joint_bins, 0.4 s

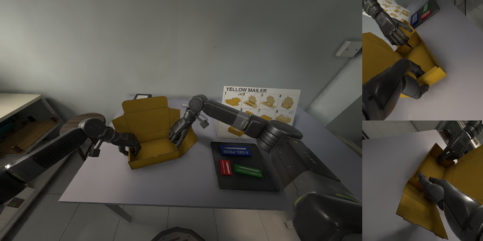R joints 78 37 -73 83 93 -77 -51, 520 -154 61, 2 -22 -98, -4 97 -22, 0, tips 65 95 79, 25 80 105, 5 84 111, -14 79 106, -32 69 91. L joints 72 38 -72 85 97 -66 -50, 511 112 35, 1 2 -100, -3 100 2, 6, tips 17 -31 123, 22 -52 122, 7 -52 121, -10 -44 54, -23 -41 50. Torso joints 218. Base. Head -15 36. Camera 131 -22 562, 72 -20 -67, -25 -97 3

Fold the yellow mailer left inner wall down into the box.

128 129 128 130 128 128 129 0 128 128 128 127 128 129 128 128 128 128 127 128 128 128 128 112 137 150 127 158 135 100 0 128 131 128 128 126 128 128 126 128 128 128 128 128 128 128 129 128 128 128 128 128
